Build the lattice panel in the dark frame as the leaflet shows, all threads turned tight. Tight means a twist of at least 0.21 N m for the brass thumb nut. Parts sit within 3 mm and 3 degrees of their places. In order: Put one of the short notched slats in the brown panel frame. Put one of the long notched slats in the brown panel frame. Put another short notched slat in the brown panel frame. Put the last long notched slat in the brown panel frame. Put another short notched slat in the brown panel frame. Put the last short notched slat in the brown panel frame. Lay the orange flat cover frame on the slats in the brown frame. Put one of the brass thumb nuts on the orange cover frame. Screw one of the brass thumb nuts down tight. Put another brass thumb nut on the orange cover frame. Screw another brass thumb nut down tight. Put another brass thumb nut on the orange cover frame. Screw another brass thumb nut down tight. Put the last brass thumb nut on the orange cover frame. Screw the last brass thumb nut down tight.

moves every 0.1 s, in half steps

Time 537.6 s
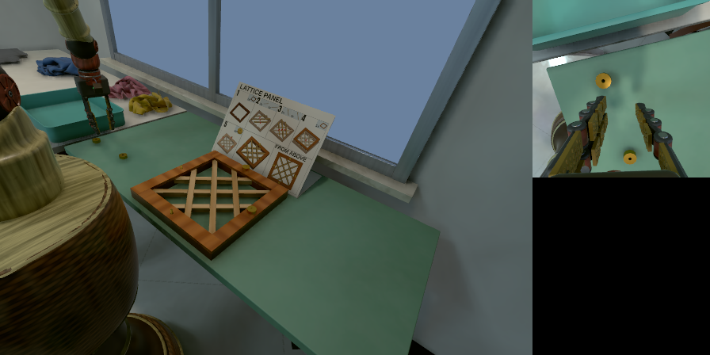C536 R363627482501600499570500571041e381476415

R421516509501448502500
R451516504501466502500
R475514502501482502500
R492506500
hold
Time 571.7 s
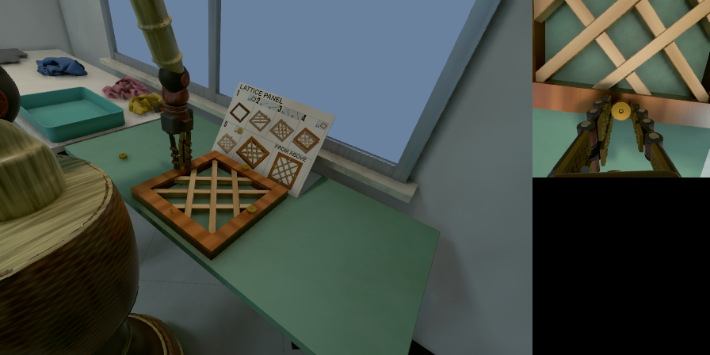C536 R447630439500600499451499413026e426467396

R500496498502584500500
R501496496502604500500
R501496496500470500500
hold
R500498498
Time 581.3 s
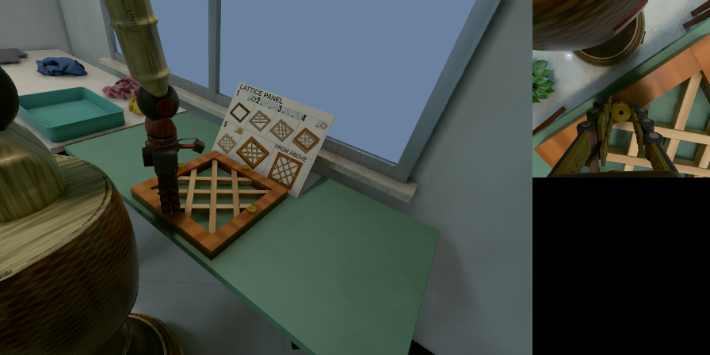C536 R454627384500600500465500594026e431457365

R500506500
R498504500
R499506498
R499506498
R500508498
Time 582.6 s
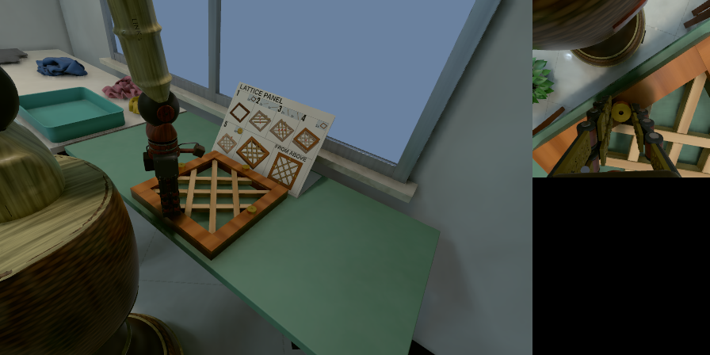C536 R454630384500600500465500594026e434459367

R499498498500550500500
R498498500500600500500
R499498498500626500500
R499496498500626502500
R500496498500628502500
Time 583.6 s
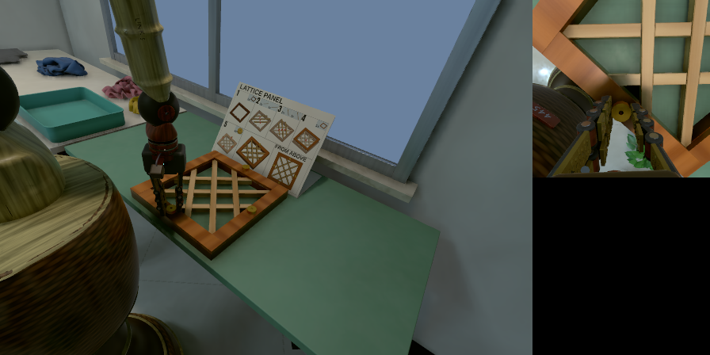C536 R454630384500600500600500503026e435459369

R499496498500628500500
R499496498500628500500
R499496498502628500500
R499496498502628500500
R499496498500628500500
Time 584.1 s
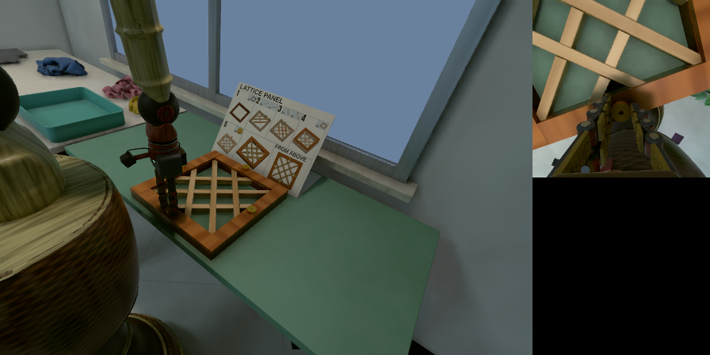C536 R454630384500600500546500411026e436459369

R499496498500628502500
R499496498501628502500
R499496498502622500500
R499496498500594500500
R499496498500564500500e503500505
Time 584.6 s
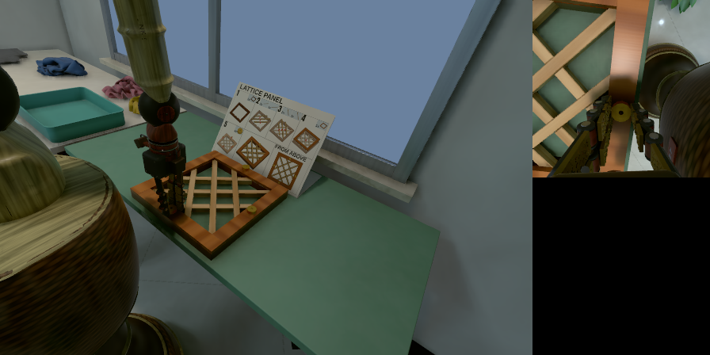C536 R454630384500600500447500415026e437458370

R499496498500548500500
R499496498500542500500
R499496498500542500500
R499496498500546500500
R499496498500574500500
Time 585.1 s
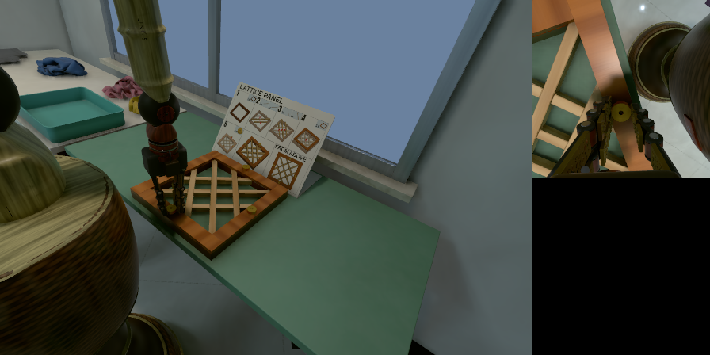C536 R454630384500600500418500443026e438458370

R499496498500606500500e503500505
R499496498500624500500
R499496498500620500510
R499496498500582500507
R499496498500542500500
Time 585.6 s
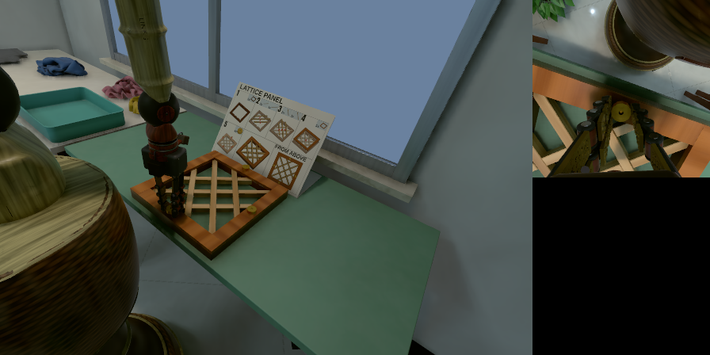C536 R454630384500600500405500530026e439458371

hold
hold
hold
hold
hold
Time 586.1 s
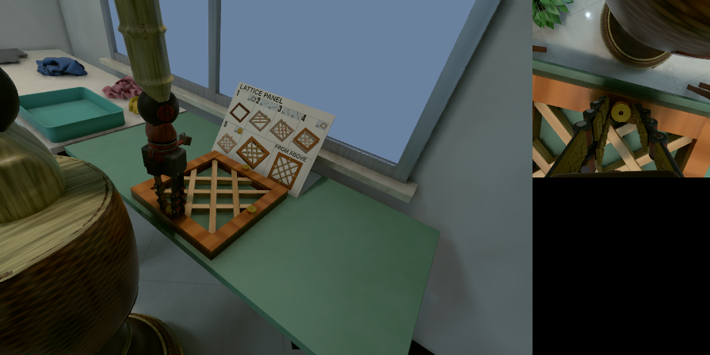C536 R454630383500600500407500536034e438458371

hold
hold
R498498500500450500500e500502502
R500498500500402500500
R500496500500374500500
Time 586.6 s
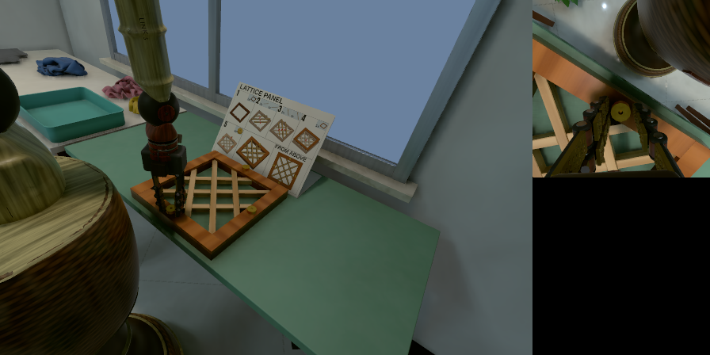C536 R454630384500600500400500493034e438458371

R500496498500372500500
R500498498500372500500
R499498498500374500500
R499498498500372500500
R499498498500372500500
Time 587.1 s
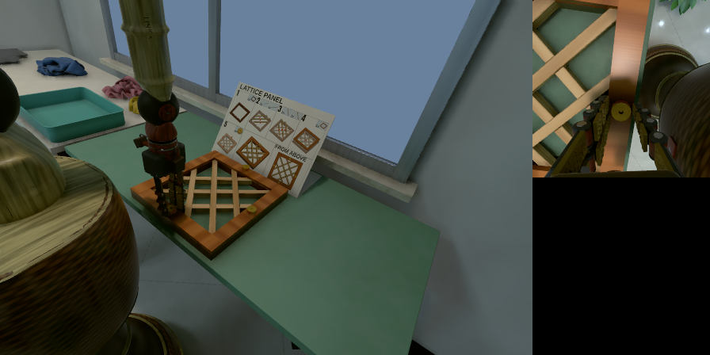C536 R454630384500600499463500407034e441457374

R499498498500372500500
R500498500500374500500
R500498500500374500500
R500496498500374500500e508500508
R499496498500374500500e511500507
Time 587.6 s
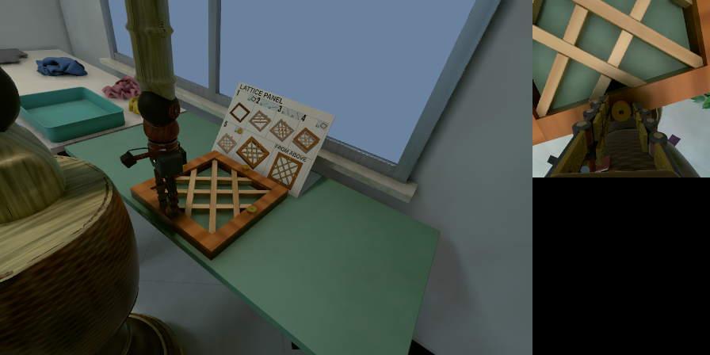C536 R454630384500600500568500427034e445457376

R499498498500374500500e509502506
R499498498500374500500e503504505
R499498498500374500500e501502502
R498498500500374500500e500502502
R498498500500374500500e500502502
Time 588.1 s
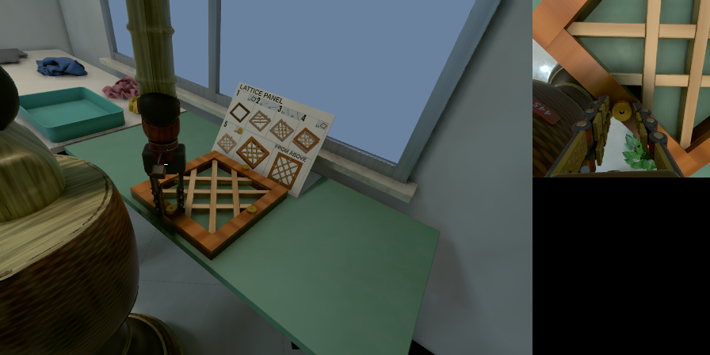C536 R454630384499600500596501529034e446457377

R500496500500372498500e501502502
R500496498500372500500e501502502
R499498498500374500500e503502503
R499498498500374500500e501504502
R498498500500374500500e500504502
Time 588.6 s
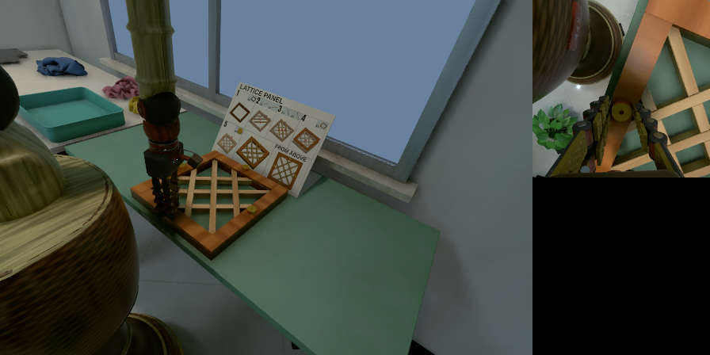C536 R454630384499600500514500599034e445457377

R499498498500382500487e501502502
R499498498500418500500e503502503
R500498498500460500500e410522430
R500498500500488500500e408522432
R498498500500502500500e410522432
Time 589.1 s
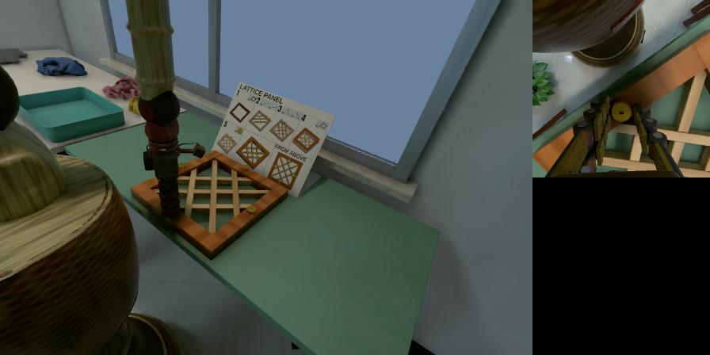C536 R454630384499600500468500595030e445456377

R498498500500544500500e503502503
R499498498500594500500e503502505
R499498498500622500500e503502505
R499498498500628500500e503502505
R499498498500628500490e505502505
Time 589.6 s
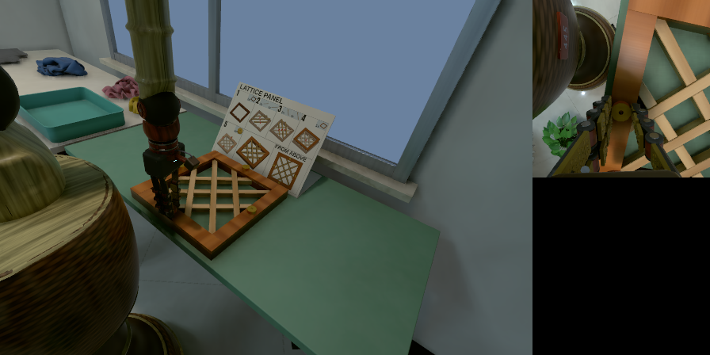C536 R454630384500600500551500586027e445457376

R499498498500628500500e505502505
R499498498500626500500e505502505
R499498498500626500500e507502506
R499498498500626500500e507502506
R499498498500626500500e507502506
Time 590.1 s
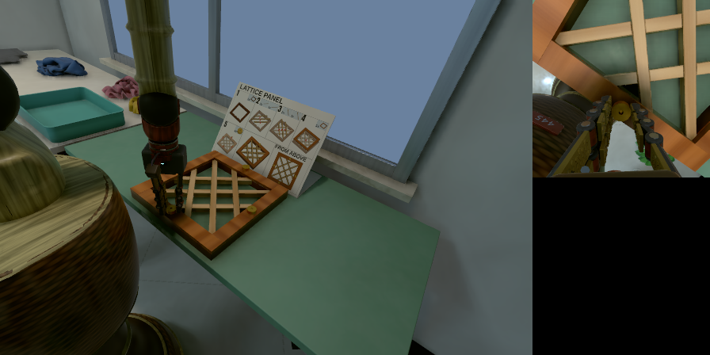C536 R454630384500600500600500491026e445457377

R499498498500626500500e507502506
R497498497500626500500e507502506
R497498497500626500500e507502506
R497498497500628500500e500500502
R497498497502628500500
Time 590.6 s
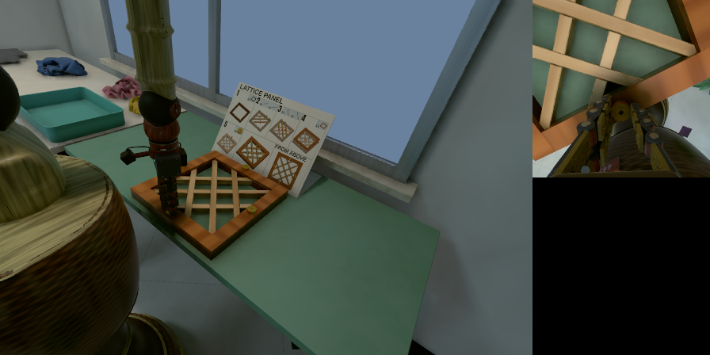C536 R454630384500600500535500406026e445457377

R497498497502626500500
R496498499500626500500
R498498500500626500500
R498498500500626500500
R498498500500626500500
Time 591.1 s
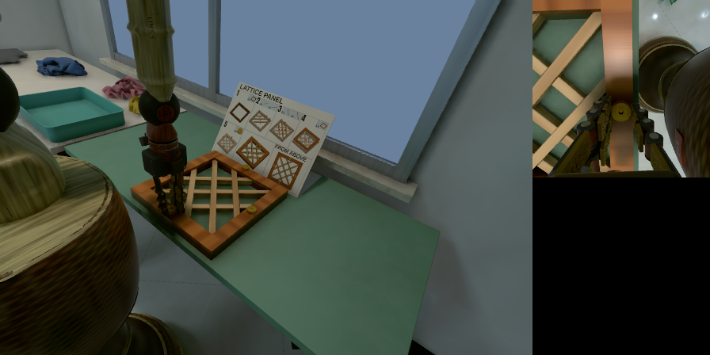C536 R454630384500600500431499428026e446457377

R498496500500626500500
R498496500500626500500
R498496500500628500500
R498496500500620500510
R498496500500582498507
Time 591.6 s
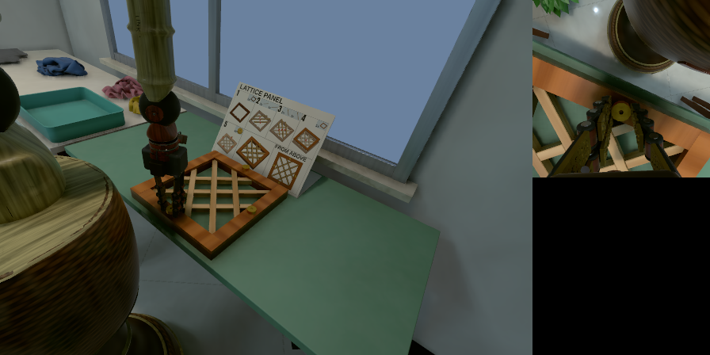C536 R454630384499600499404499527026e446457377

R498496500500540498500e498500500
Re500500500
R499496498500502500500e502500500
Re503500503
Re504504501
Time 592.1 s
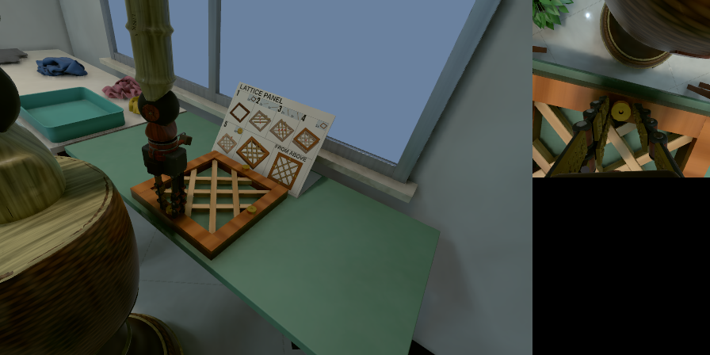C536 R454630384500600500407500536034e445456377

Re501504502
Re501504502
Re501502502
Re501502502
Re501502502
Re501502502
Re501502502
Re502504500
Re500504500
Re500504500
Re500504500
Re500504500
Re500504500
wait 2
R498500500500450500500
R498500500500400500500
R499498498500374500500
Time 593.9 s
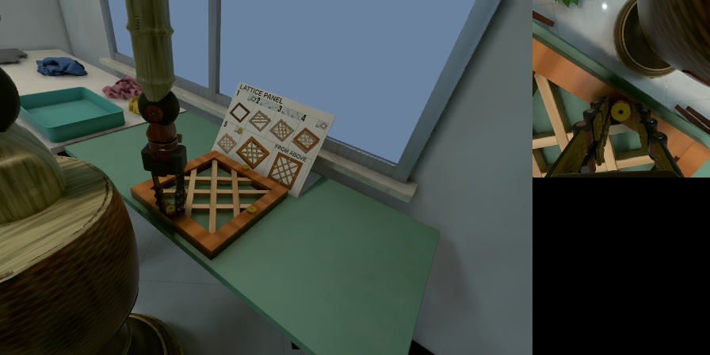C536 R454630384500600500400500493034e445457377

R499498498500374500500
R499498498502374500500
R498498500502374500500
R499496498500378500500
R499498498500382500500
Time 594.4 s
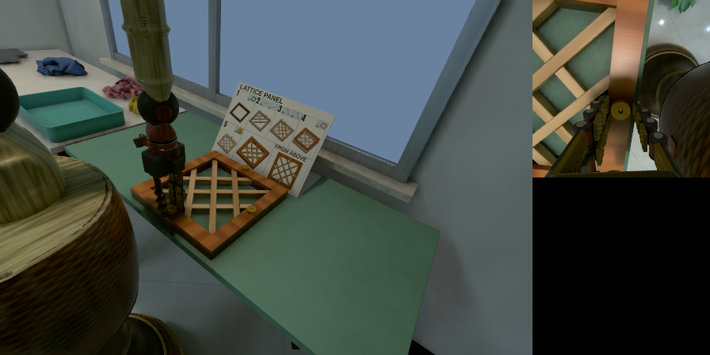C536 R453630384500600500462500408034e442457374

R500500498500382500500
R500498500500378500500
R499496498500374500500
R499496498500374500500
R499498498500374500500
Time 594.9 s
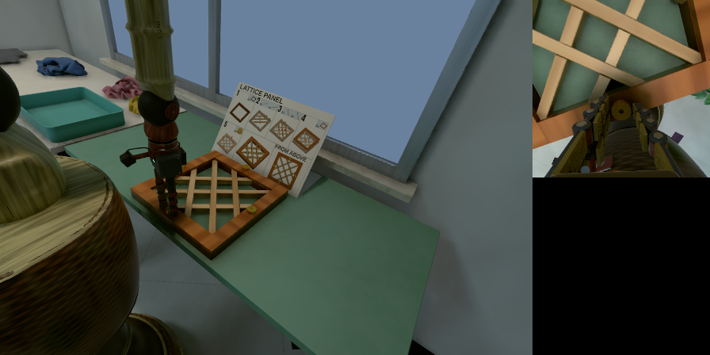C536 R454630384500600500565500424034e445457377

R499498498500374500500e507502506
R500498498500374500500e505502503
R500498500500374500500e503502503
R498498500500374500500e501502502
R499496498500374500500e500502502
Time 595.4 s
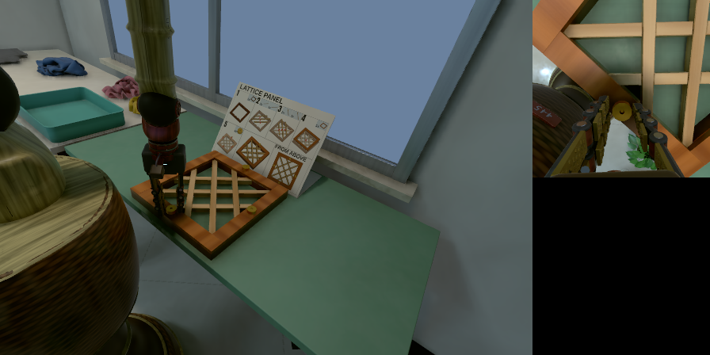C536 R454630384499600500597501525034e445457377

R499496498500374500500e500502500
R499498498500374500500e502502500
R498498500500374500500e501504502
R500498500500374500500e501502502
R500498500500372500500e502502500
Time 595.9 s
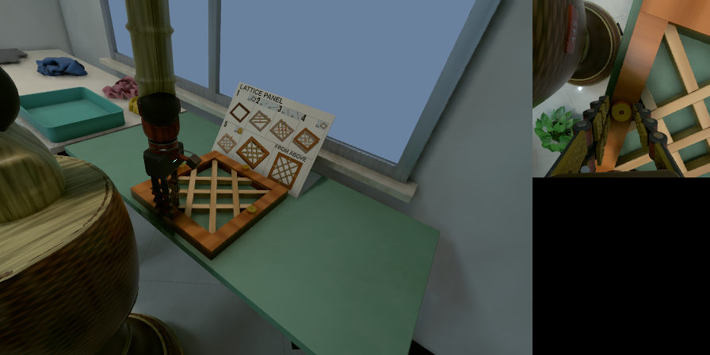C536 R454630384500600500519500598034e445457377

R499498498500376500487e502502500
R499498498500410500500e502502500
R499498498500452500500e503502503
R499498498500484500500e426518442
R499498498500500500500e426518442
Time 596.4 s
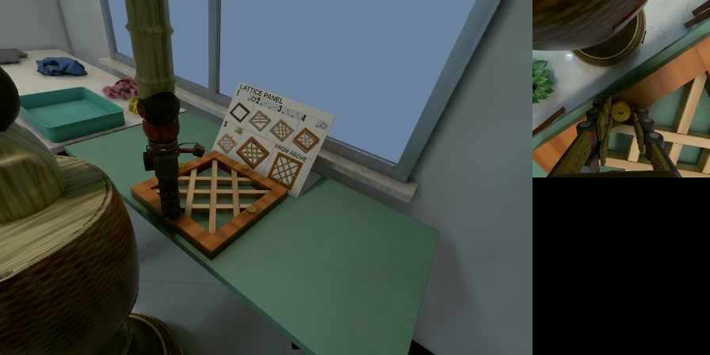C536 R454630384500600500465500594027e445457377

R499498498500540500500e428518443
R499498498500590500500e501502502
R497494497500634502500e508496508
R499490498498672501500e512494511
R499500498500696502490e509504506
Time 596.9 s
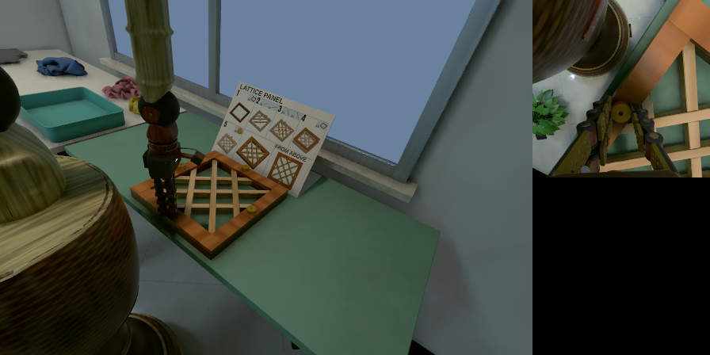C536 R454630384499600500514500599027e445457376

R499494498500708500500e507496506
R499494498500702500500e506496508
R499494498500676500500e507498506
R499494498500642500500e505498503
R499494498500626500500e505498503
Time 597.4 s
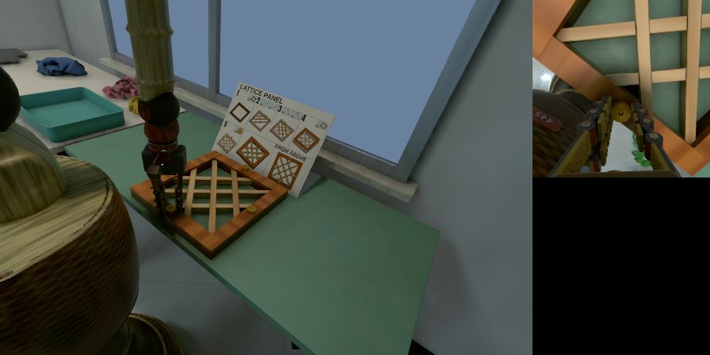C536 R454630384500600500600500496026e445457377

R497494497502626500500e507498504
R497494497502628500500e504498501
R497494497502628500500e505498503
R497494497502626500500e507498504
R497494497502626500500e509498504
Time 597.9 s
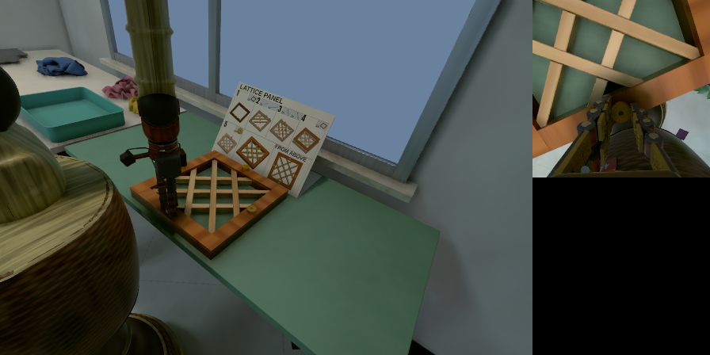C536 R454630384500600499540499408026e445457376

R497494497502626500500e509498504
R499494498502626500500e509498504
R498494500502626500500
R498494500502628500500e507498506
R498494500500626500500e493500496
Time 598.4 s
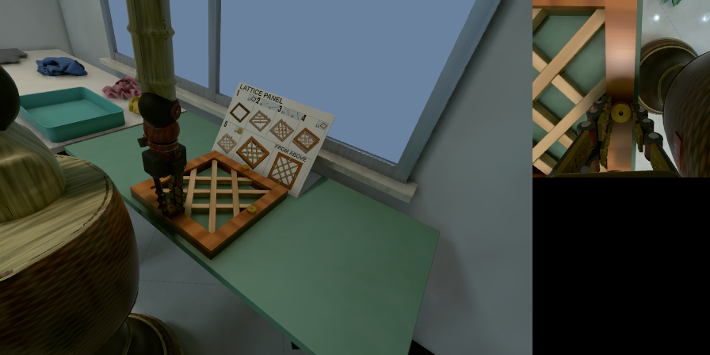C536 R454630384499600500435499424026e446457377

R498494500500626500500
R498490500500640500500
R498490500500652500500
R498492500500638500510
R499494498500590500508
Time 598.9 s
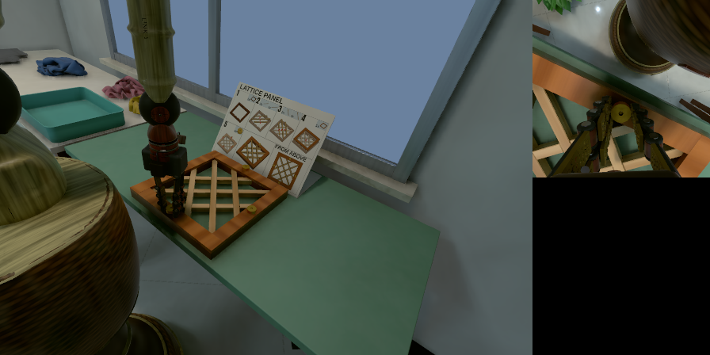C536 R454630384499600499403499525026e446457377

R499494498502548499500
R499494498502516499500
R497492497500504500500
hold
hold
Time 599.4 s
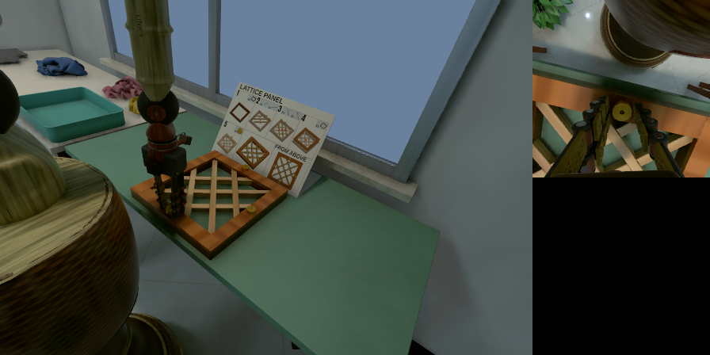C536 R454630384500600500407500537034e445456377

hold
hold
R497498497
hold
R498500500500482500500
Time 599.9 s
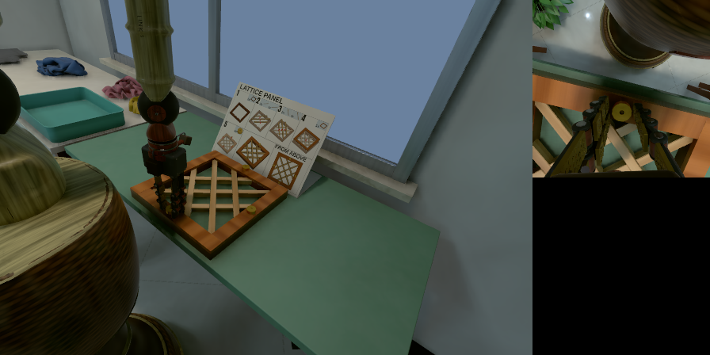C536 R454630384500600500407500536034e445457377

R500498500500436500500
R500498498502394500500
R499498498502374500500
R499498498500374498500
R497498497500378500500
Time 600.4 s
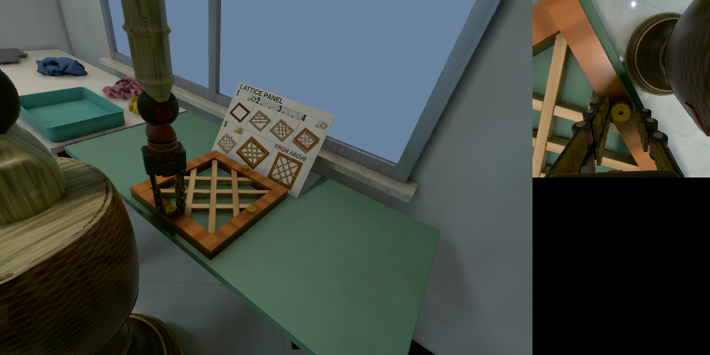C536 R453630383500600500417500445034e443457375

R500498500500382500500
R500498500500380500500
R500496498500378500500
R499498496500374500500
R500496498500374500500e496502499
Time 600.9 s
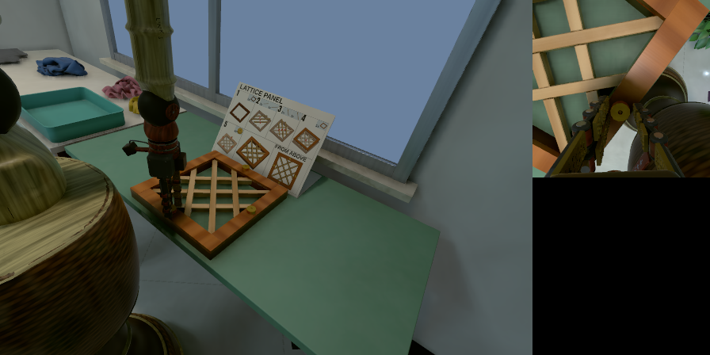C536 R454630383500600500510500400034e445457376

R498498500500374500500
R498496500500368500500
R500496500500366500500e507498506
R500498498500372500500e507502506
R500498498500374500500e505502505
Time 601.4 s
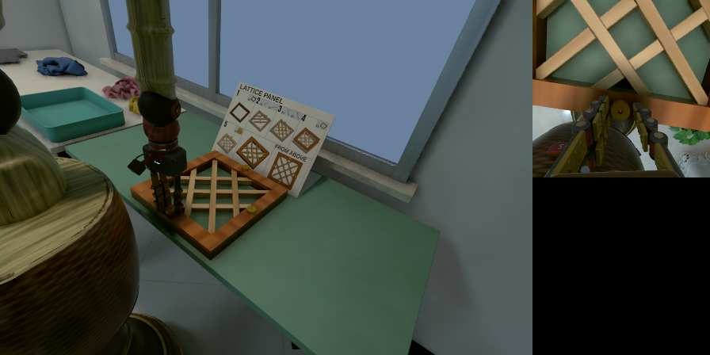C536 R454630384499600500594500466034e446457377

R499498498500374500500e503502505
R499498498500374500500e501500502
R499498498500374500500e500500502
R498498500500374498500e500500502
R498496500500374500500e500502502
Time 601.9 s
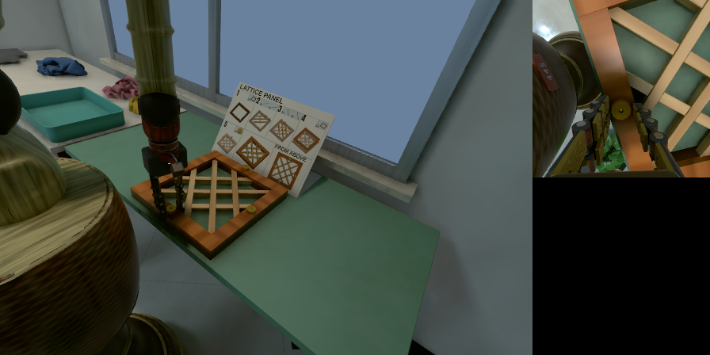C536 R454630384500600500572500570034e445457377

R499498498500374500500e503500505
R500498498500374500500e503500503
R499498498502374500500e501502502
R498498500500384500486e501500502
R499498498500422500500e501500504
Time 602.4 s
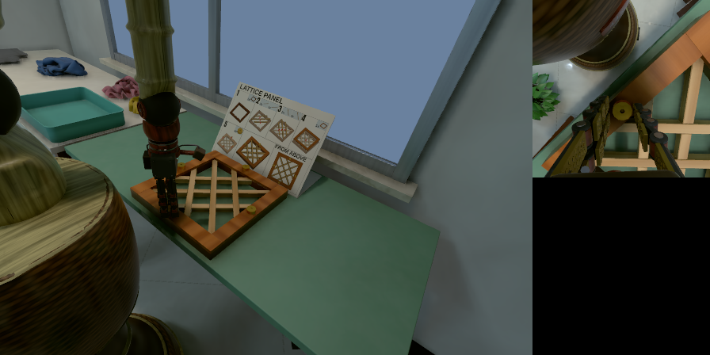C536 R454630384500600500473500596034e445457377

R498498500500462500500e422518441
R499498498e422518439
R499498498500506500500e422518441
R499498496500550500500e503500505
R499498496500600500500e503500505
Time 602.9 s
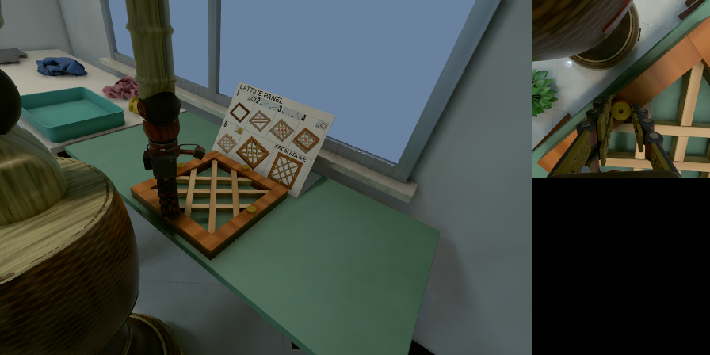C536 R454630384499600500487500599027e445457377

R499498496500628500500e505500505
R499498496500630500490e505500505
R499498496500630500500e504500507
R499498496500630500500e506500508
R499498496500630500500e506500508
